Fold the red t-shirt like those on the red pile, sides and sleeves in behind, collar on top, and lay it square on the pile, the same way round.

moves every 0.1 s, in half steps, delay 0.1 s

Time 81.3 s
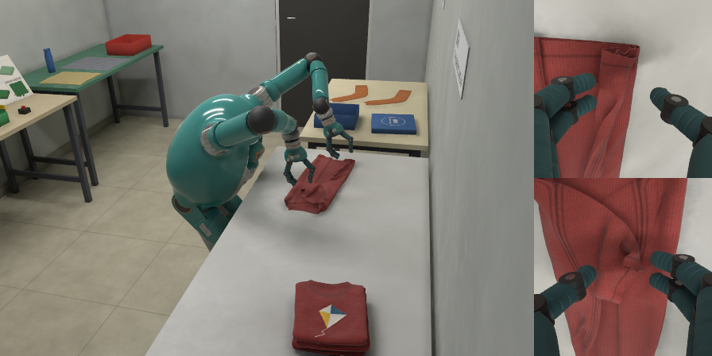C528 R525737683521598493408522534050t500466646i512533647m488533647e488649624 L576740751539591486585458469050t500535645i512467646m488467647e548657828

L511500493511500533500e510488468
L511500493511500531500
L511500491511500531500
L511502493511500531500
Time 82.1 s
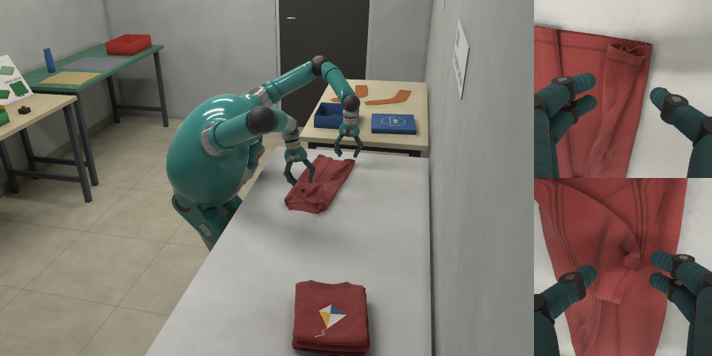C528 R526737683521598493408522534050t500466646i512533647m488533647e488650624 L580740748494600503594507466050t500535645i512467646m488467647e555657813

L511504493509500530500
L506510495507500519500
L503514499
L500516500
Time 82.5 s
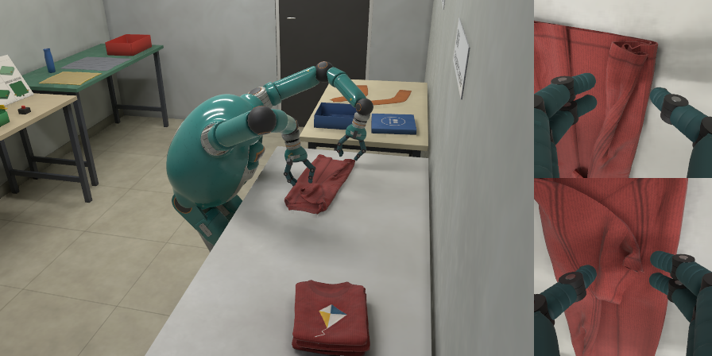C528 R526737683521598493408522534050t500466646i512533647m488533647e488650624 L581742747476597508591525467050t500535645i512467646m488467647e559662804

L499516502
L497516501
L497514501
L491512503
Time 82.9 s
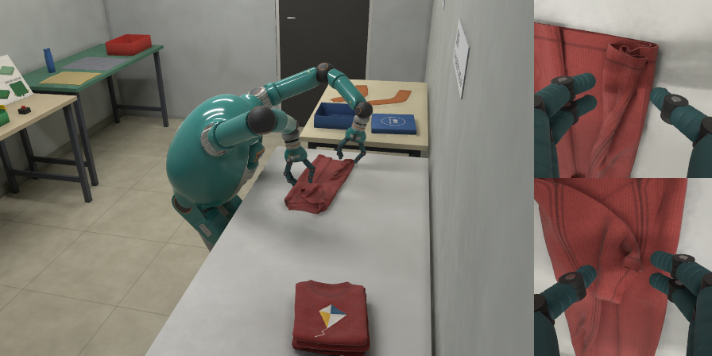C528 R526737683521598493408522534050t500466646i512533647m488533647e488650624 L581745747477597509591525467050t500535645i512467646m488467647e560664804

L483508507e495490509
L479506508
L479502508
L479502508
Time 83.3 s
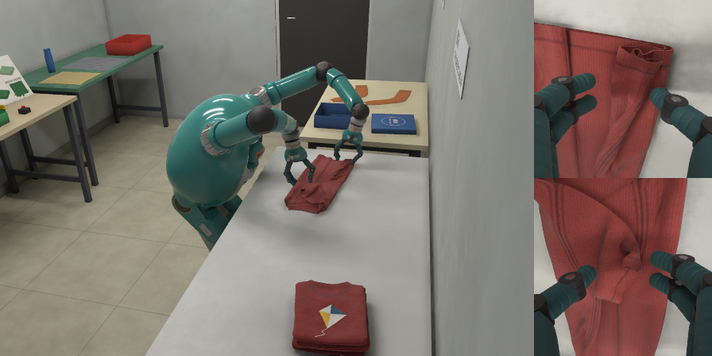C528 R526737683521598493408522534050t500466646i512533647m488533647e488649624 L577747749477597509591525467050t500535645i512467646m488467647e559663805

L481498509
L481498509
L478500510
L478500510
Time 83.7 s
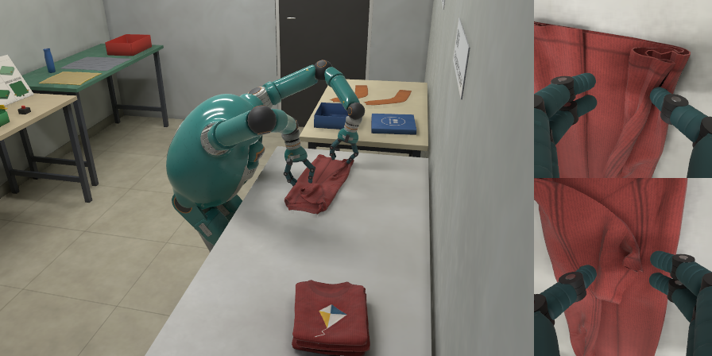C528 R526737683521598493408522534050t500466646i512533647m488533647e488649624 L572747751477597508591525467050t500535645i512467646m488467647e558662808

L479500508
L481500509
L482500509
L483500507
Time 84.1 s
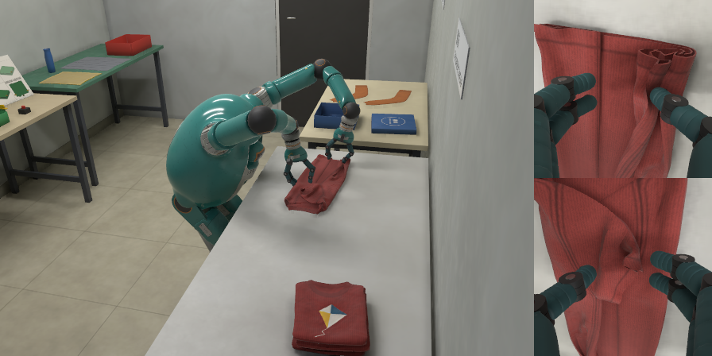C528 R526737683521598493408522534050t500466646i512533647m488533647e488649624 L568747753477597508591525467050t500535645i512467646m488467647e557661811

L483500507
L483500507
L483500507
L486500506
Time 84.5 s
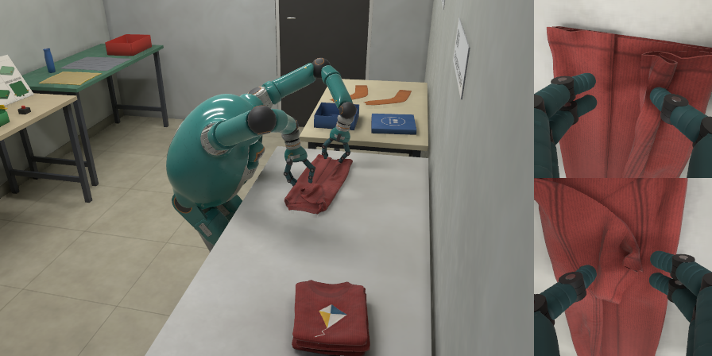C528 R526737683521598493408522534050t500466646i512533647m488533647e488649624 L564747754477597508591525467050t500535645i512467646m488467647e556660814

L488500505
hold
hold
hold
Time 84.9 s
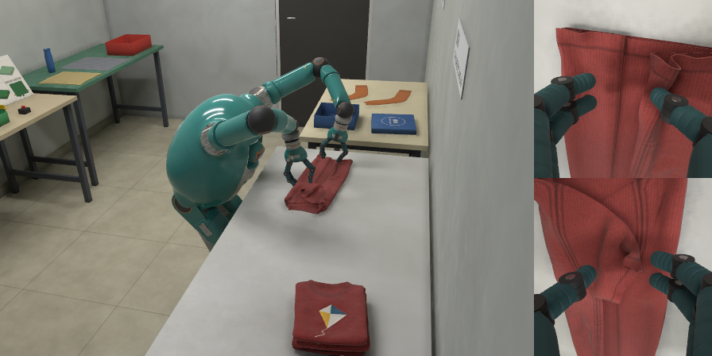C528 R526737683521598493408522534050t500466646i512533647m488533647e488649624 L562747755477597508591525467050t500535645i512467646m488467647e555660815

hold
L492500504
L485500508
L482498511
L480496510
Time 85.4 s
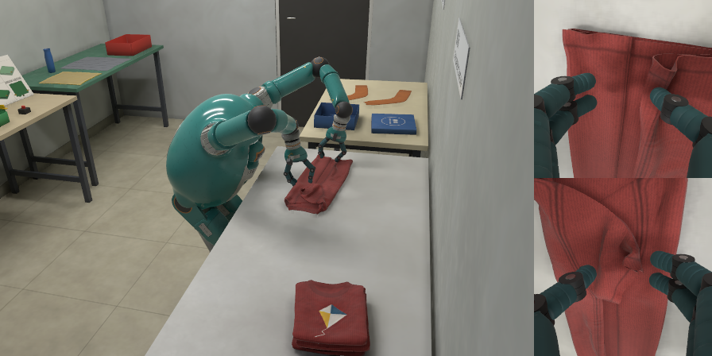C528 R526737683521598493408522534050t500466646i512533647m488533647e488649624 L560747756477597508591525467050t500535645i512467646m488467647e555660816

L478496510
L476496511
L476490509
L479484508
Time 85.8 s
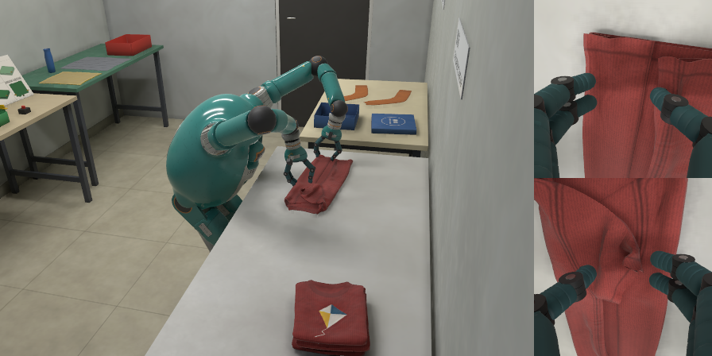C528 R526737683521598493408522534050t500466646i512533647m488533647e488649624 L555746758477597508591525467050t500535645i512467646m488467647e553659820

L484478505e489484509
L488476505
L495474503
L497474501
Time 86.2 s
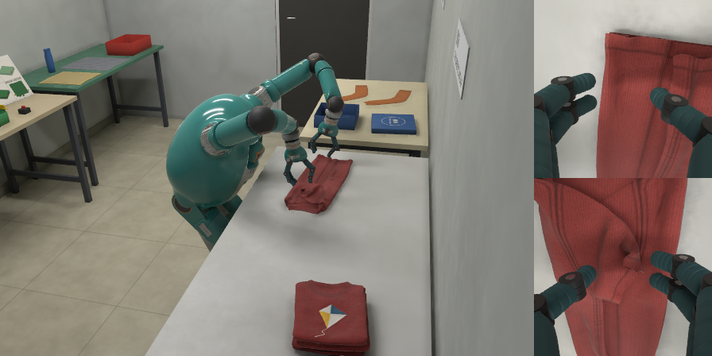C528 R526737683521598493408522534050t500466646i512533647m488533647e488649624 L552741759477597508591525467050t500535645i512467646m488467647e551657822

L498474499
L498474499
L500476500
L500482500
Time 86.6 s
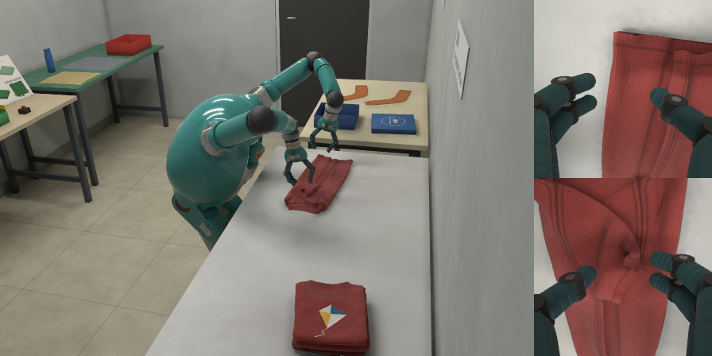C528 R526737683521598493408522534050t500466646i512533647m488533647e488649624 L552735760477597508591525467050t500535645i512467646m488467647e550655823

L500490500
hold
hold
hold
R506502502502500513500 L499500502501490498500t500499500i500501500m500501500
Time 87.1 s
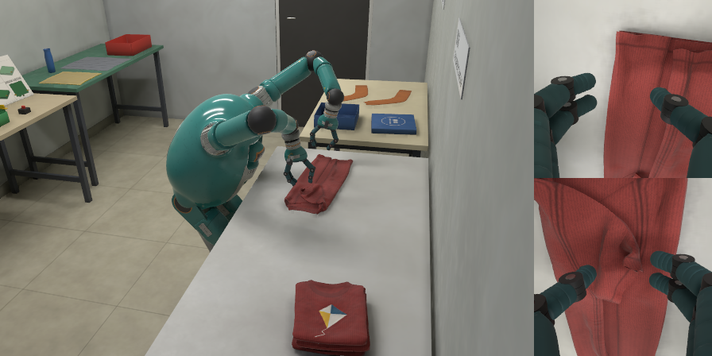C528 R526737683521598493408522534050t500466646i512533647m488533647e488649624 L552733760477597508591525467050t500535645i512467646m488467647e549654824

R513504504507500525500 L499502502501482496500t500494499i500505499m500505499
R517506505509500530500 L501502503501480496500t500498500i500502500m500502500
R517506505509498530500 L499502502501480498500t500493499i500506499m500506499
R515504505510500528500 L499500502501480498500t500501501i500499501m500499501
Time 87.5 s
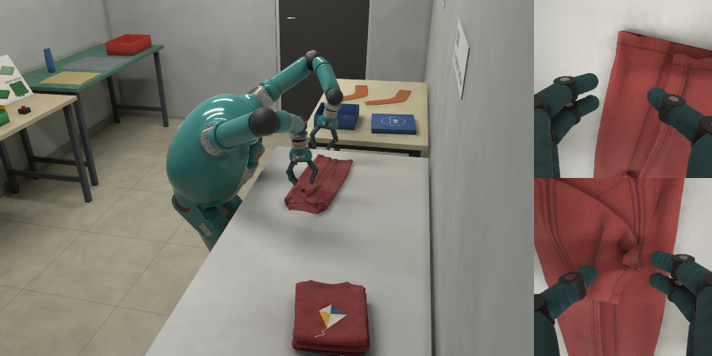C528 R527738684506600497406507534050t500466646i512533647m488533647e491652625 L552733760478597507594523476044t500531645i512470646m488470646e548654825

R515504507512500529500 L499502502501480496500
R515506507510500528500 L499502502501480496500
R515508505508500528500 L499502502503480497500i500499500m500499500e495492503
R510512503507500517500 L499502502503480497500
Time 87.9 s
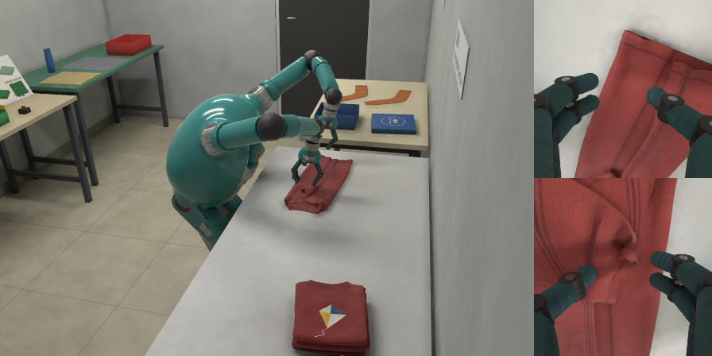C528 R530739685484599506407483533050t500466646i512533647m488533647e496657627 L552734760479598504597521491045t500532645i512469647m488469647e547654827

R501516503 L500500500501480496500
R496518501500500500500 L499500502501480498500
R495518503 L499500502501480498500
R493516502 L499502502501480496500
